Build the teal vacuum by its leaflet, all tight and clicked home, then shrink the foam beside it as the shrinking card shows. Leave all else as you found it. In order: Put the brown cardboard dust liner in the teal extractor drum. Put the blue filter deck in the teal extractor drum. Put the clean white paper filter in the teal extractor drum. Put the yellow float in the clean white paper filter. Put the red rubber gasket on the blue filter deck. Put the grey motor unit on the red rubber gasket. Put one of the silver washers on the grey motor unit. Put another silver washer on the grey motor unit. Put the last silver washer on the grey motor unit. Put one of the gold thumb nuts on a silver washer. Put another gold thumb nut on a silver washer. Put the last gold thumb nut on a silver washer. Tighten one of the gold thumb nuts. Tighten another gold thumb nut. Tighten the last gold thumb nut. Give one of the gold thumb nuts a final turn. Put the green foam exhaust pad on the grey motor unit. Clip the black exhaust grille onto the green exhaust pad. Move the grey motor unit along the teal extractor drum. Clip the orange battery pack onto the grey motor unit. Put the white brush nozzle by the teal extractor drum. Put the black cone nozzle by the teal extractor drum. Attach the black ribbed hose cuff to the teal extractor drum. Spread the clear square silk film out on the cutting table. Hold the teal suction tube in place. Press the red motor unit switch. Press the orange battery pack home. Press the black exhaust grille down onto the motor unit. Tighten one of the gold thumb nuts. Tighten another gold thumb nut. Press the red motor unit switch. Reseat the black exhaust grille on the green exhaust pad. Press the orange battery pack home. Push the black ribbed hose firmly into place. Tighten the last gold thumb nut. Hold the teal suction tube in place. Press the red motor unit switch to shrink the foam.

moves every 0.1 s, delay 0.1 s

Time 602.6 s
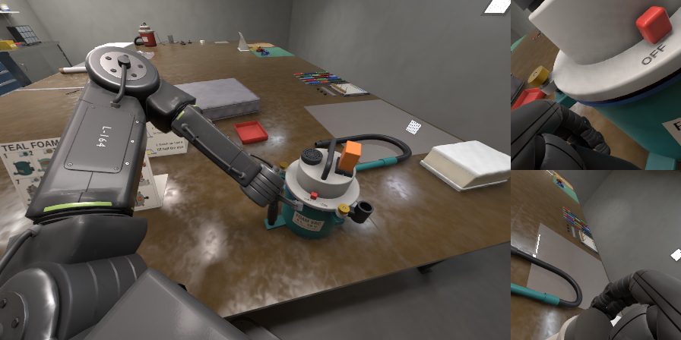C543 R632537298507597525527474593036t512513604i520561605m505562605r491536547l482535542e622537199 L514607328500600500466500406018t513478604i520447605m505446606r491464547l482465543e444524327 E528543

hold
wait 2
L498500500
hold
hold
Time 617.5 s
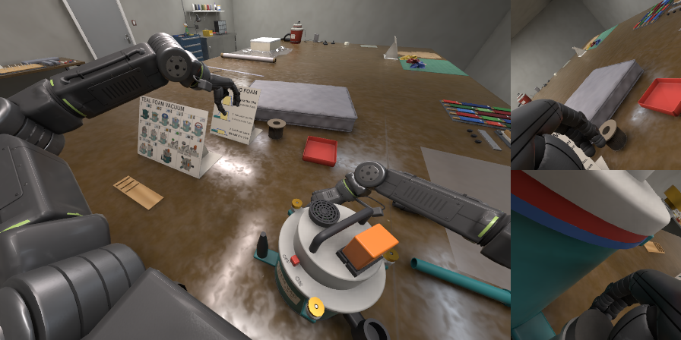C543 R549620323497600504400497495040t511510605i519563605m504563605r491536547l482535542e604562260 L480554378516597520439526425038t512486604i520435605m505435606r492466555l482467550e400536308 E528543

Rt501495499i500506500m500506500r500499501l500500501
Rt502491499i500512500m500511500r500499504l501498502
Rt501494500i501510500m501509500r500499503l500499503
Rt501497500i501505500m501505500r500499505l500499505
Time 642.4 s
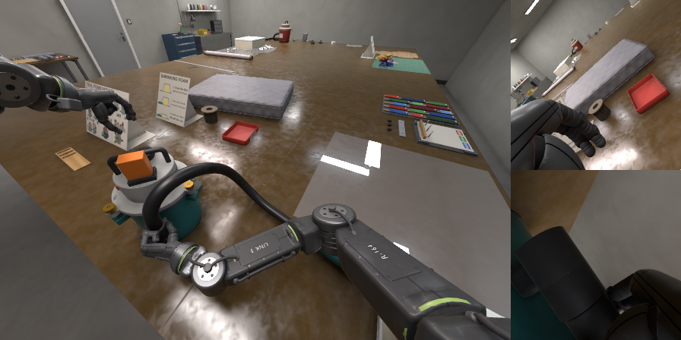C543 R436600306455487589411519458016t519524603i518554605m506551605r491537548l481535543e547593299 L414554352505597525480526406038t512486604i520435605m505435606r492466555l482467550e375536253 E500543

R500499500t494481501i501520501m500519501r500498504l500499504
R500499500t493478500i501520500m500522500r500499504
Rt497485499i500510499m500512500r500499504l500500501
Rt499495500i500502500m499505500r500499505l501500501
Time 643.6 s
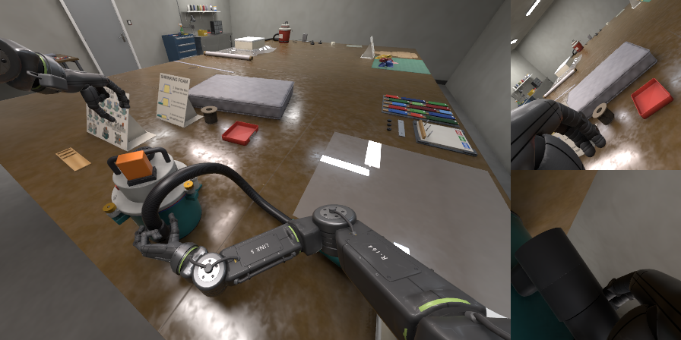C543 R437600306455486588411518458058t512504604i520574605m505574605r492532555l482533550e547594299 L414544352505597525480526406038t512486604i520435605m505435606r492466555l482467550e376533255 E500543

R513497475r499502500e503503499
R514493475r500500496
R512486477
R508475484
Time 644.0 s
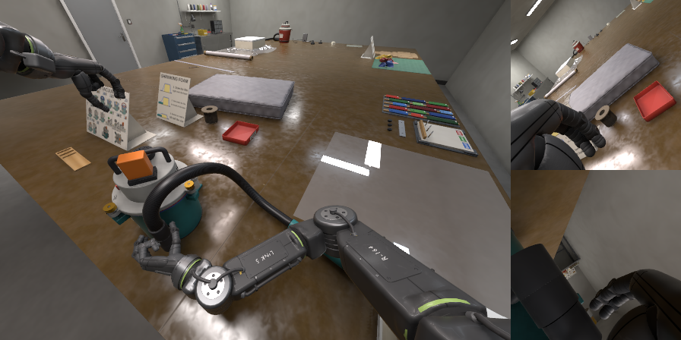C543 R441599298456487589411519458058t512504604i520574605m505574605r491534559l482533550e548594298 L414539352505597525480526406038t512486604i520435605m505435606r492466555l482467550e378530256 E500543

R504465490r500500498
R502458495
R502458497e491476511
R502469498
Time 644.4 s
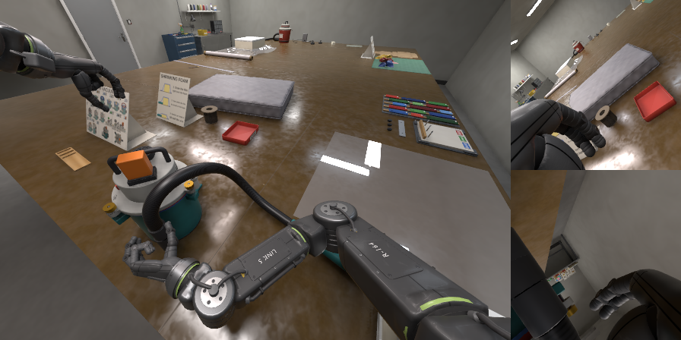C543 R442589294456487589411519458058t512504604i520574605m505574605r492534556l482533550e547591300 L414539352505597525480526406038t512486604i520435605m505435606r492466555l482467550e378530256 E500543

hold
L501499498
hold
hold
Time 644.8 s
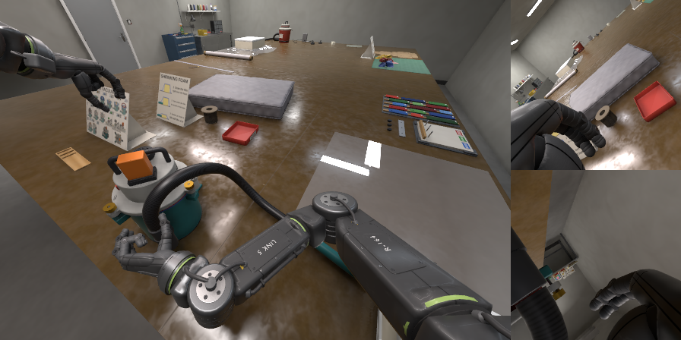C543 R442582294455487589411519458058t512504604i520574605m505574605r492534556l482533550e545586303 L414539352505597525480526406038t512486604i520435605m505435606r492466555l482467550e378531256 E500543

hold
hold
hold
L502498499
hold
hold
L502499498
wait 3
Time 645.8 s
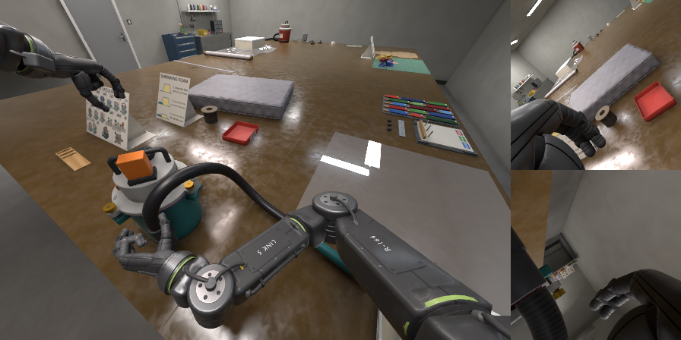C543 R442582294456487589411519458058t512504604i520574605m505574605r492534556l482533550e545586302 L414539352505597525480526406038t512486604i520435605m505435606r492466555l482467550e378530256 E500543

B498498497
B492493489
B482486477
B473479466
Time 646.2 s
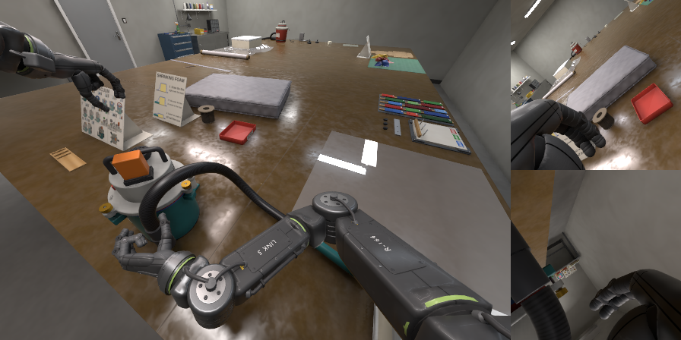C543 R443582293456487589411519458058t512504604i520574605m505574605r492534556l482533550e547586301 L415539351506597525480526405038t512486604i520435605m505435606r492466555l482467550e379530254 E500543

B465473456
B458468447
B453465440
B450463436
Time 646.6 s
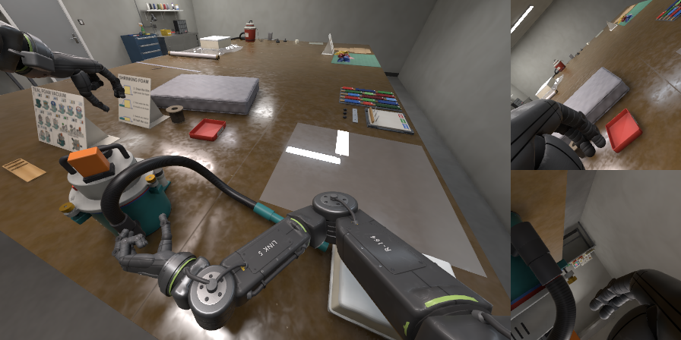C543 R443581293456487589411518458058t512504604i520574605m505574605r492534556l482533550e542586305 L415538351505597525480526406038t512486604i520435605m505435606r492466555l482467550e375530255 E500543

B448461435
B448461435
B451464438
B455467443
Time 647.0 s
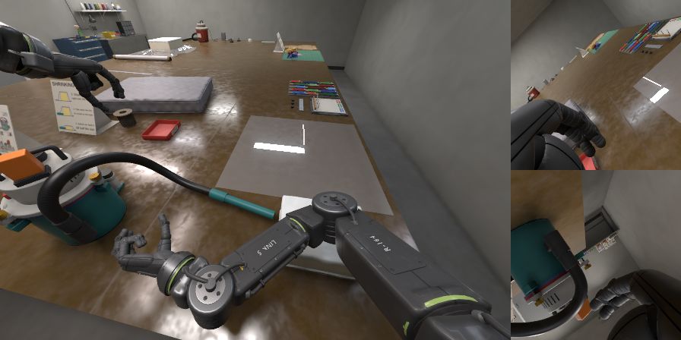C543 R442581294456487589411518458058t512504604i520574605m505574605r492534556l482533550e540586306 L414538352505597525480526406038t512486604i520435605m505435606r492466555l482467550e374531255 E500543

B461470450
B468475459
B477482470
B486489481
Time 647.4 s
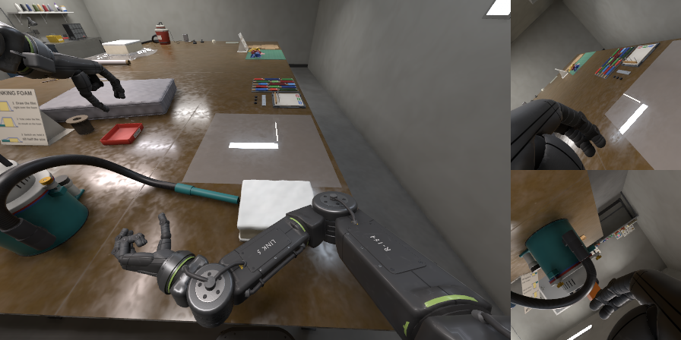C543 R442581294456486589411518458058t512504604i520574605m505574605r492534556l482533550e542586305 L414538352505597526480526406038t512486604i520435605m505435606r492466555l482467550e375531257 E500543

hold
hold
hold
hold
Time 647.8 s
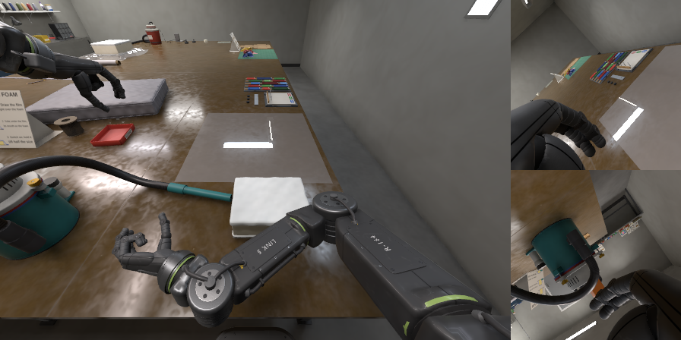C543 R442582294456487589411519458058t512504604i520574605m505574605r492534556l482533550e546586302 L414539352505597525480526405038t512486604i520435605m505435606r492466555l482467550e378530256 E500543

hold
hold
hold
hold
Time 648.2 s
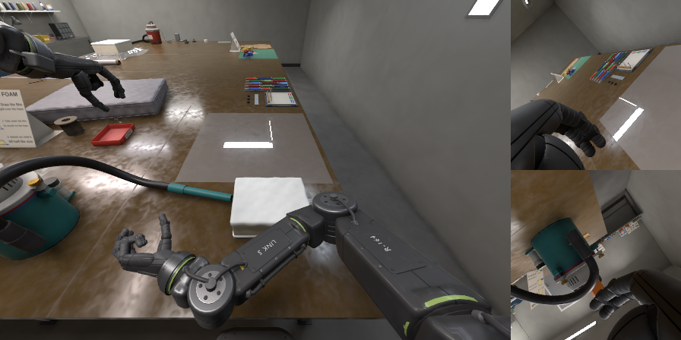C543 R442581294456487589411518458058t512504604i520574605m505574605r492534556l482533550e545586303 L414538352505597526480526406038t512486604i520435605m505435606r492466555l482467550e377530256 E500543

hold
hold
R502499498
hold
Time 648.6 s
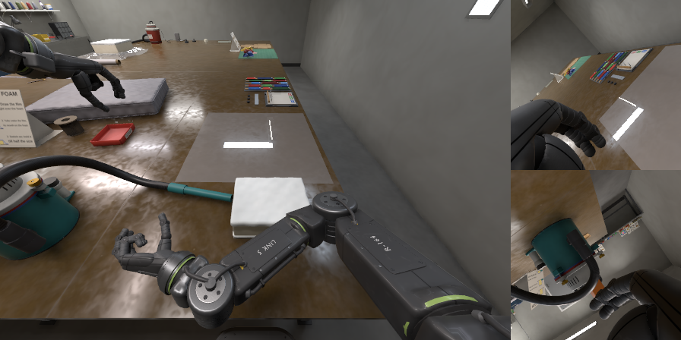C543 R442582294456487589411519458058t512504604i520574605m505574605r492534556l482533550e546586302 L414539352505597525480526406038t512486604i520435605m505435606r492466555l482467550e378530256 E500543

hold
Lt500501500i500498500
Lt500507501i500492501m500496500r500500503l501501501
Lt500515501i499483501m500487501r499498524l501502514
Lt500521499i498482499m499480500r497475544l499490533
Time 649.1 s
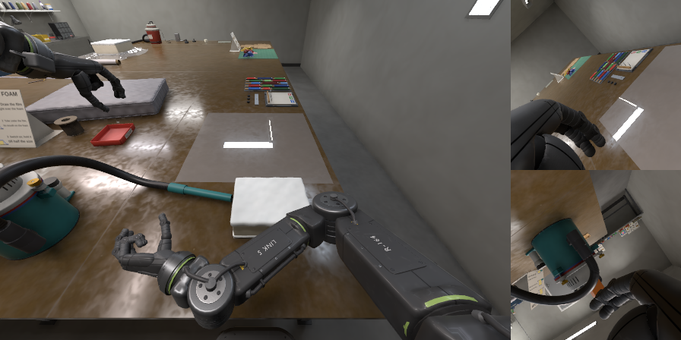C543 R442582294456487589411519458058t512504604i520574605m505574605r492534556l482533550e546586302 L414539352505597525480526406041t512488605i520433606m505434606r492466556l482467550e378530256 E500543

Lt500518498i498484497m498480499r496448542l495463538
Lr499447523l493445522
Lr500471504l493455503
Lm500498500r501487498l499478495
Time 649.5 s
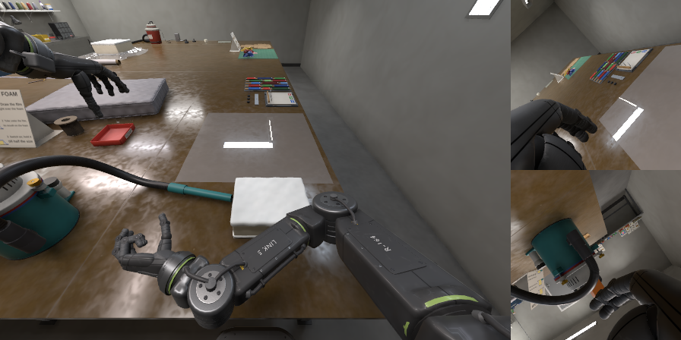C543 R442582294456487589411519458058t512504604i520574605m505574605r492534556l482533550e546586302 L414539352505597525480526406081t512509604i518412604m503412605r488423604l478436592e378530256 E500543

Lr500494499l501492496
Ll501497498
Ri500501500
Rt500496501i499505501m500503501r500499505l501499502
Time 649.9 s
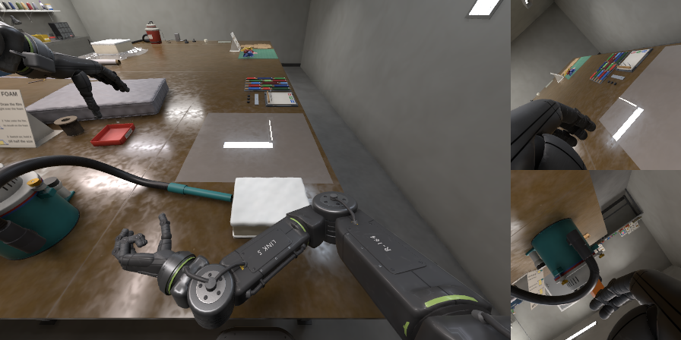C543 R442582294456487589411519458058t512504604i520574605m505574605r492534556l482533550e546586302 L414539352505597525480526406081t512510603i518411604m503410605r489410602l477413586e378530256 E500543

Rt500491500i498508501m499508501r499504527l502497514
Rt501487499i498512499m498513500r497529545l499512535
Rt501490498i499509498m498512499r496551540l494541537
Rr496551520l491554521
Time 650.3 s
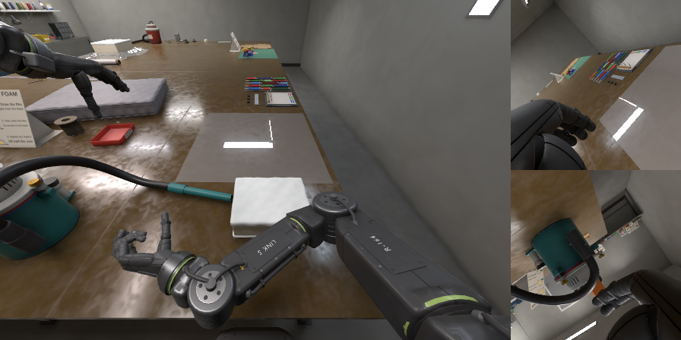C543 R442582294456487589411519458079t513493604i518586605m504584606r489546593l482534576e546586302 L414539352505597525480526406081t512511603i518411604m503410605r489410602l476412585e378530256 E500543

Rr501527503l495539504
Rm500501500r502513498l499521494
Rt500499500l501508496
Rt500501501i499500500m500499500r501503499l501503499 Li500501501r500501500
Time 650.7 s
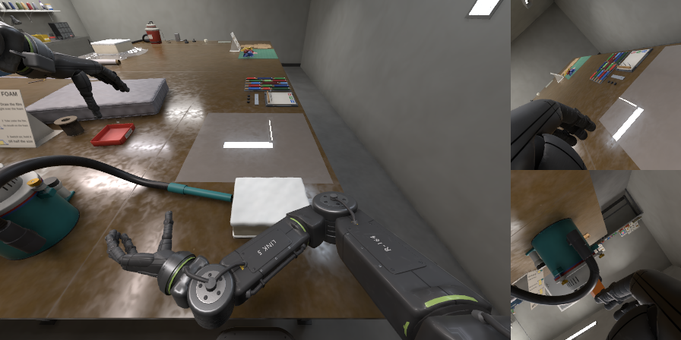C543 R442582294456487589411519458081t513490603i518587605m503589605r489586603l476583588e546586302 L414539352505597525480526406081t512511603i518411604m503410605r489410602l476412585e378530256 E500543

R512501509497503503500t500507501i500496500m500495500r500497499l500499501 L503506502t500496501i500508501m500505500r500505500l500503502
R529504524492507506500m500495500 L506517507499499500500
R544507537488511509500t500505501i500496500m500494500r500496500l500496502 L509527512497498500500t500495501m500505500r500504500
R552508543486513511500m500496500r500496500 L511531515497498500500t500496501i500501500m500499500r500504500l500502501
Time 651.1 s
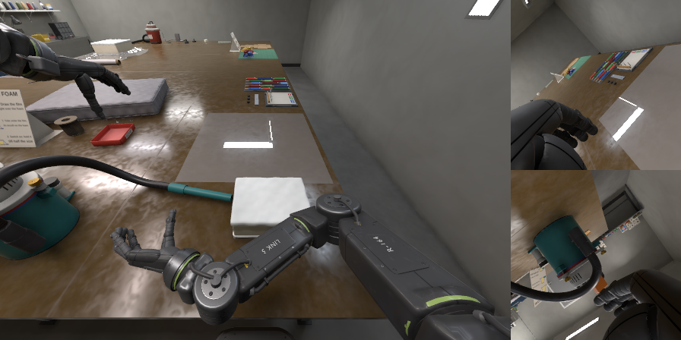C543 R446582297459489590409515460078t513494604i518583605m503586605r490586602l476585587e550588302 L415541353505597525480526405079t512508604i518418605m503414605r489414602l476414587e378531257 E500543

R554509544485514512500e555512486 L510533515497498501500t500492501i500503501m500501500l500503502
R554509544485514512500e553508485 L509533514497498501500t500498500i500499500m500503500r500501500l500499499
R553508544485515512500t500500499e549506483 L508532514498498501500t500497501i500502501m500502500r500501500l501502501
R554508545485515512500t500501500i500498500m500498500e548504481 L509532514498498500500t500491501i500505501m500503500
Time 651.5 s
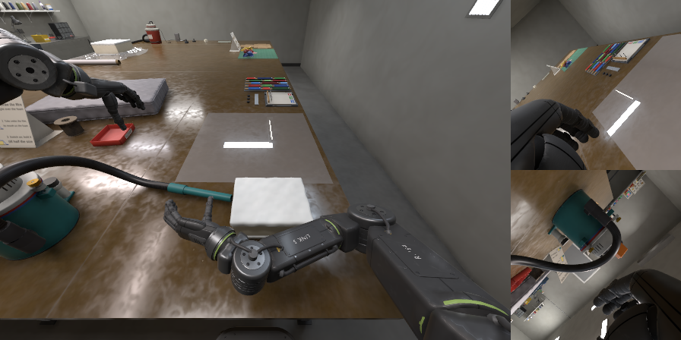C543 R464586312474501596404496474073t513497605i518582605m503582605r490582602l476582589e568592298 L417552358504598521482522404070t512501605i518420606m503416605r489417602l476416588e379531261 E500543

R553508545485515512500t500508502i500494501m500497501e544501481 L510532515498498500500t500501500i500499500
R553508544485515512500t499500500i500501500m500500501e539499481 L510533515497497500500t500503499
R549506540484516513500t500499499i500502500m500501500e530498484 L510533515497497500500
R544505535482518514500e520499488 L509533515497498500500
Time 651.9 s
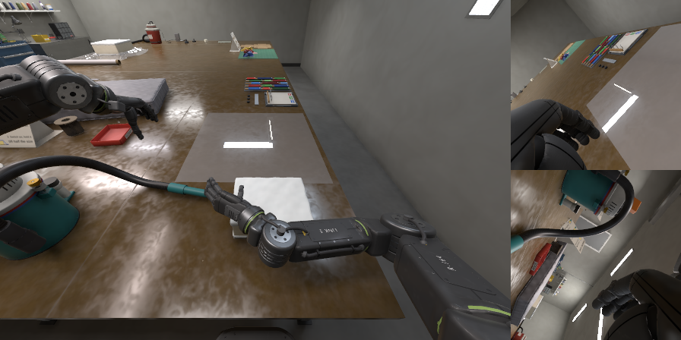C543 R482589328489517598402479493066t513500606i518578606m503580606r490582602l476582589e584593291 L420564364503598518485518403068t512500605i518420606m503419605r489418602l477419589e381532266 E500543

R539504532481519514500t500498499 L509532514498498501500
R537503530480520514500 L508533514498498501500
R536503530479520515500 L509532514498498501500
R537503530479520515500 L510532515497498500500e514503521
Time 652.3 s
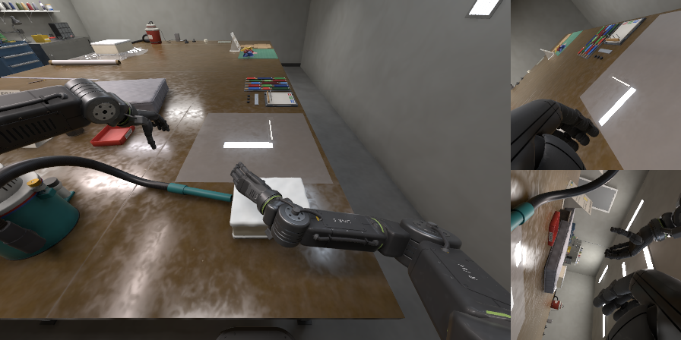C543 R499592342507541591410464524072t513497604i518581606m503581605r490582602l476582589e591592287 L423577370502599514488515402072t512503605i518419605m503419605r489418602l477419589e385533274 E500543

R538503530479520515500 L510532515497498500500e516503523
R538503530480520514500 L509532515498498500500
R538502530480520514500 L509533514498497501500
R538502531480520515500 L509533514498497501500
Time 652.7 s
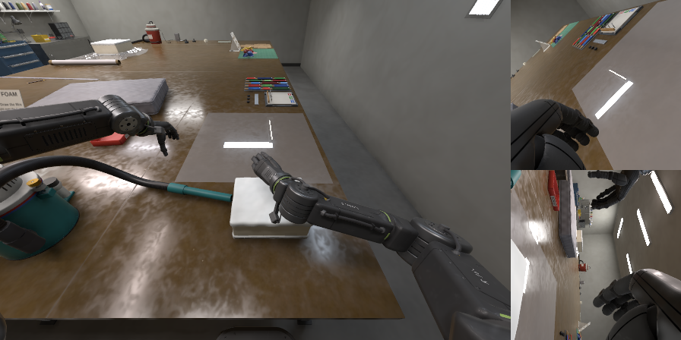C543 R510594351517562577424459550072t513497604i518581606m503581605r490582602l476582589e592591287 L426587374502599511490511401072t512503605i518419605m503419605r489418602l477419589e389534280 E500543

R538504531479520515500 L509532515498498501500
R537506530479520515500e501491505 L509532515498498500500
R537509530480519514500 L509532515498498500500e517521522
R538512530481519514500 L509532515498498500500
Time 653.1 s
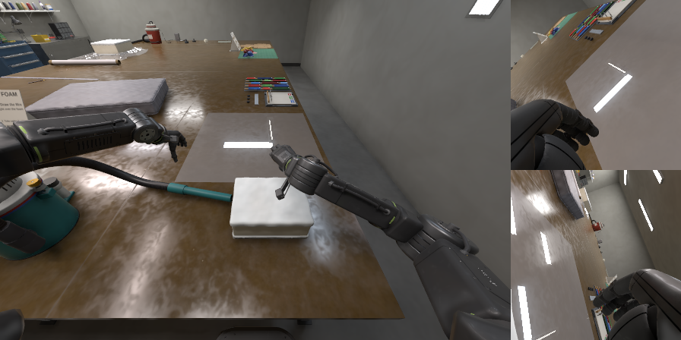C543 R523597361520582554446463575072t513497604i518581606m503581605r490582602l476582589e593589288 L429599380501600508492508401072t512503605i518419605m503419605r489418602l477419589e394538287 E500543

R539517531482518513500 L509533515498498500500
R540522532484516511500 L509533515498498501500
R541528532486515510500 L509533514497497501500
R540532532488514509500 L509532514
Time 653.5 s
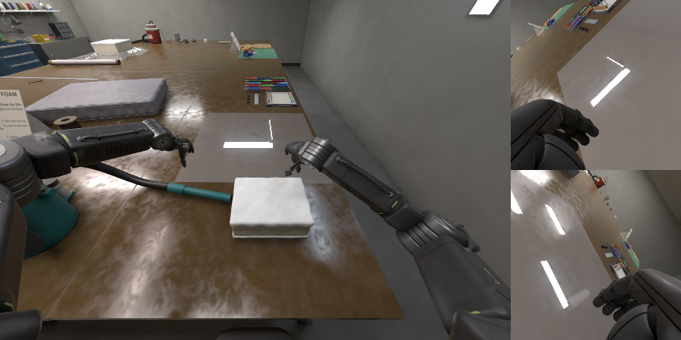C543 R536603371515594530469476592072t513497604i518581606m503581605r490582602l476582589e593587289 L432610385501600505495505400072t512503605i518419605m503419605r489418602l477419589e401545294 E500543

R540536531488514509500 L509532514498498500500
R539537530488514508500 L509532515498498500500
R539537530488514508500 L507526511498498500500
R538537530488514508500 L504515506
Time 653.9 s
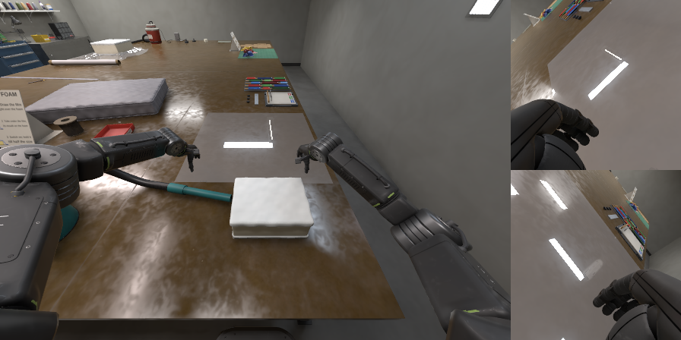C543 R549615382507599513487488598072t513497604i518581606m503581605r490582602l476582589e590587291 L434622391500600501497501400072t512503605i518419605m503419605r489418602l477419589e409553300 E500543

R530529524491511507500
R518517513
hold
hold
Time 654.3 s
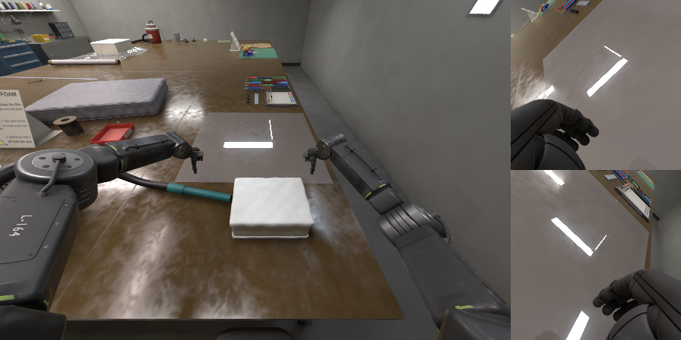C543 R560625390499600500501500600072t513497604i518581606m503581605r490582602l476582589e584586295 L435626392500600500499500400072t512503605i518419605m503419605r489418602l477419589e412556301 E500543

hold
hold
hold
hold
R499499498
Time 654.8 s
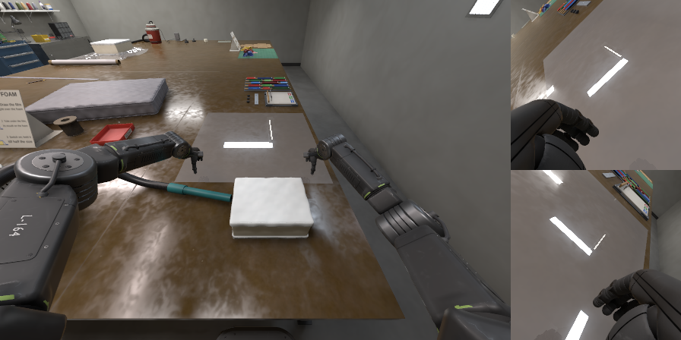C543 R560626390500600500501500600072t513497604i518581606m503581605r490582602l476582589e583586295 L435626392500600500499500400072t512503605i518419605m503419605r489418602l477419589e412556301 E500543

L499499498
R499499498
hold
hold
R500510499 L500510498
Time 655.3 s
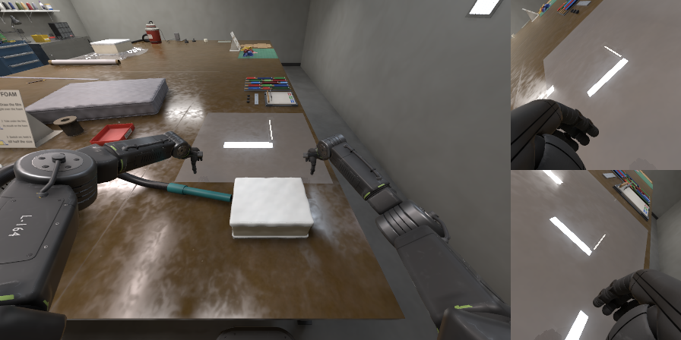C543 R560626390500600500501500600072t513497604i518581606m503581605r490582602l476582589e583586295 L435626392500600500499500400072t512503605i518419605m503419605r489418602l477419589e412556301 E500543

R500521499 L500520497500500501500e509511504
R500527500499500500500 L501527497e512514505
R501526500 L501525498
R500520499 L501520498
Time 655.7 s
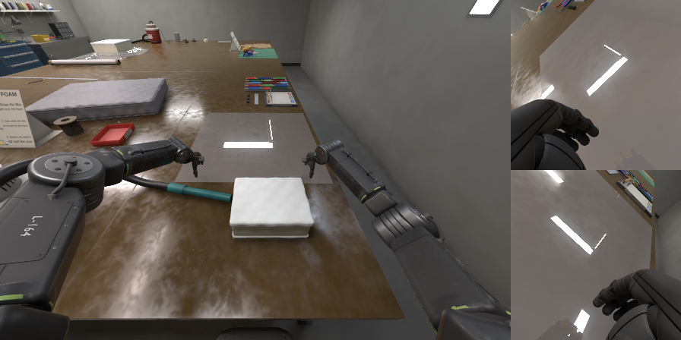C543 R560634391500600499501501600072t513497604i518581606m503581605r490582602l476582589e581588295 L435633392500600500499500400072t512503605i518419605m503419605r489418602l477419589e414559302 E500543

R500514498 L500515498
R500510498 L500511498
R500509498 L501510498
R500507499 L500506498
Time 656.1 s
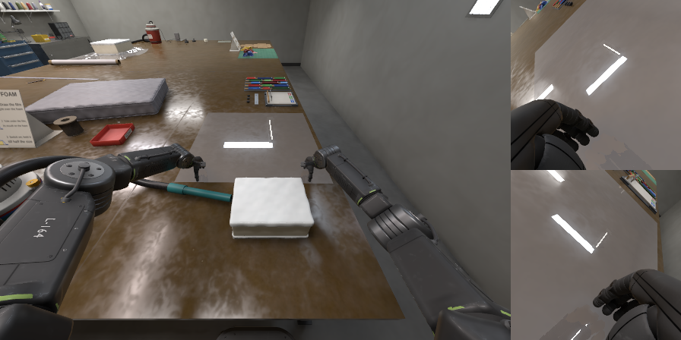C543 R560638391500600499501501600072t513497604i518581606m503581605r490582602l476582589e580589295 L435638392500600500498500400072t512503605i518419605m503419605r489418602l477419589e416562303 E500543

hold
hold
hold
hold
Rt500505500i500496500m500495500r500495500l500499501 Lt500496500i500505500m500505500r500504500l500505502
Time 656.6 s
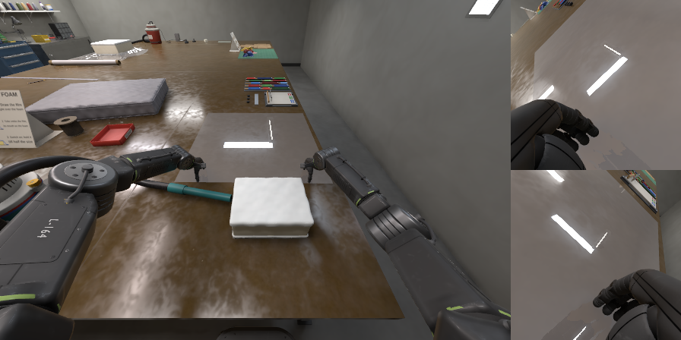C543 R560639391500600500501500600072t513497604i518581606m503581605r490582602l476582589e579590295 L435639393500600500499500400072t512503605i518419605m503419605r489418602l477419589e416563303 E500543

hold
Rt500505500i500496500m500494500r500495500l500498501 Lm500506500r500504500l500505502
Rt500505500i500497500m500494501r500495500l500495502 Lt500496500i500504500m500506501r500504500l500505501
Rt500505500i500496500r500495500l500495502 Lt500496500i500505500m500506501r500504500l500505500
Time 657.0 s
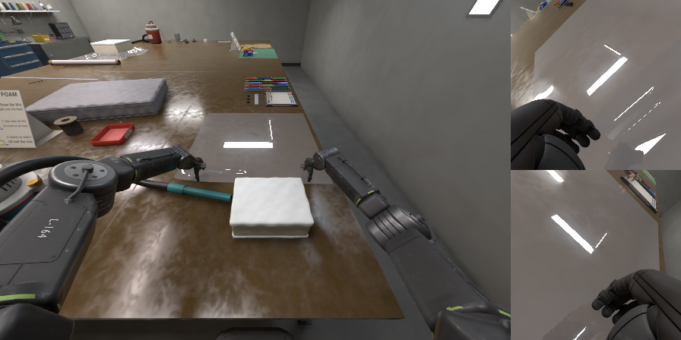C543 R560639391500600500501500600063t513502604i517577606m503577605r490577602l476580590e579590295 L435639392500600500499500400064t512499605i518423605m504422605r489422602l477425592e416563303 E500543

Rt500505500m500495501r500495500 Lt500496500r500504500
Rt500505500i500496500m500495500r500495500l501495501 Lt500496500i500505500m500505500r500504500l499503500
Rt500505500i500496500m500495500r500495500l501495500 Lt500496500i500505500m500505500r500505500l499504500
Rt500504500i500496500m500495500r500495500l500496500 Lt500496500i500505500m500505500r500505500l500505500
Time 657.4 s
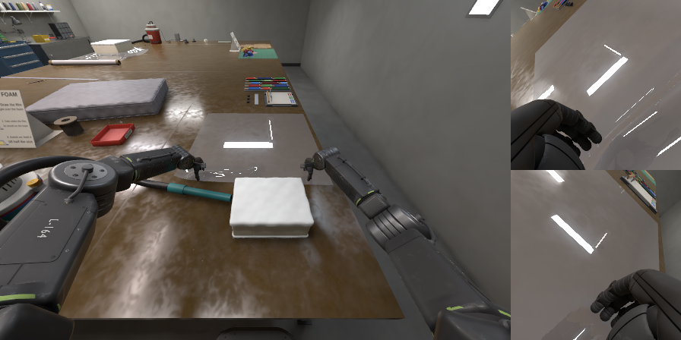C543 R560639391500600500501500600052t513508604i517572606m504572605r490570602l477573592e579590295 L435639393499600501499501400054t512495605i518429605m504427605r489427602l477431592e416563303 E500543

Rt500504500i500496500m500495500r500495500l500496500 Lt500496500i500505500m500505500r500505500
Rt500504500i500496500m500495500r500495500l500495500 Lt500496500i500505500m500505500r500505500l500504500
Rt500504500i500496500m500495500r500495500 Lt500496500i500505500m500505500r500505500l500505500
Rt500504500i500495500m500495500r500495500l500496500 Lt501496500i500505500m500505500r500505500
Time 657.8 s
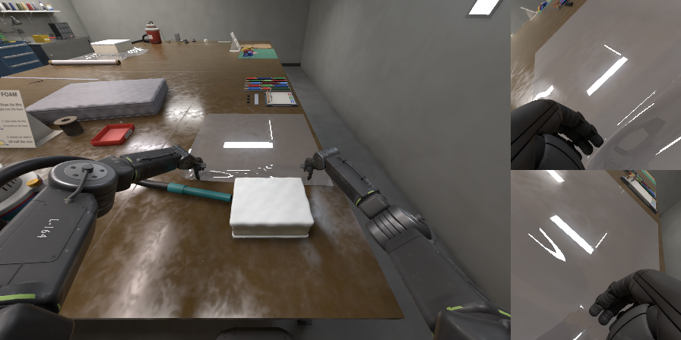C543 R560639391500600500501500600042t513513604i517568606m504567605r490564602l477567592e579590295 L435639393500600500499500400045t512491605i518434605m504433605r489434602l477436592e416563303 E500543

Rt500504500i500495500m500495500r500495500l500496500 Lt501495500i500505500m500505500r500505500l500505500
Rt500504500i500495500m500495500r500495500l500495500 Lt500495500i500505500m500505500r500506500l500505500
Rt500504500i500494500m500495500r500495500l500496500 Lt500495500i500505500m500505500r500506500l500505500
Rt500504500i500494500m500495500r500495500l500495500 Lt500495500i500505500m500505500r500506500l500505500
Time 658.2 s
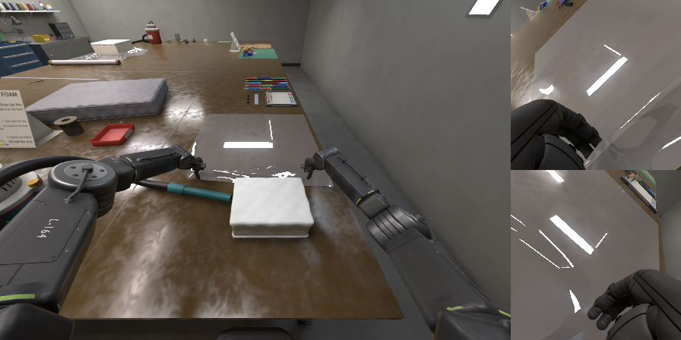C543 R560639391500600500501500600033t513517605i517564606m504561605r490558602l477562592e579590295 L435639393500600500499500400035t513486605i518438605m504439605r489440602l477442592e416563303 E500543

Rt500504500i500494500m500495500r500495500l500495500 Lt500495500i500505500m500505500r500506500l500505500
Rt500504500i500494500m500495500r500495500l500495500 Lt500494500i500506500m500505500r500506500l500505500
Rt500505500i500494500m500495500r500495500l500495500 Lt500494500i500506500m500505500r500506500l500505500
R500500499t500505500i500493500m500495500r500495500l500495500 Lt500494500i500506500m500505500r500506500l500506500
